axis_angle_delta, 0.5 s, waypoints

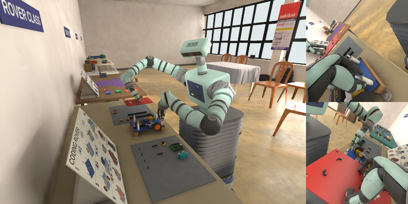R 516 -184 139, -32 -2 -95, -2 100 -1, 33, tips 14 10 93, 14 73 93, 6 38 53. L 425 55 87, 1 -2 -100, -1 100 -2, 13, tips 12 -25 105, 20 -51 105, 5 -51 106. Base. Camera 793 930 560, -31 -88 -35, -94 34 -1

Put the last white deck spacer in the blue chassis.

right position: -0.5 14.4 0.0; rotation: -0.61 0.76 -0.21 0.1; gripper: 1.9; thumb: 0.0 1.8 -0.6; index: 0.1 -2.3 -0.8; middle: 0.0 0.0 0.0
left position: 0.9 5.8 7.0; rotation: 0.01 -0.01 1.00 12.3; gripper: 4.4; thumb: 0.0 1.7 0.0; index: 0.0 -1.9 0.0; middle: 0.1 -2.0 0.0
base: 0.0 0.0 0.0
